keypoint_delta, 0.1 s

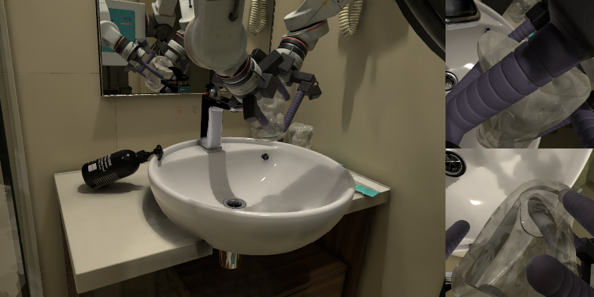R 82 155 691, -42 82 -39, 76 8 -65, 116. L 108 139 701, 50 56 66, 70 -71 8, 77. Camera 361, 2 31 95, 100 -6 0

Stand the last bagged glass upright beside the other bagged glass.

R500500500500499501499499501 L500500500493506499506493501
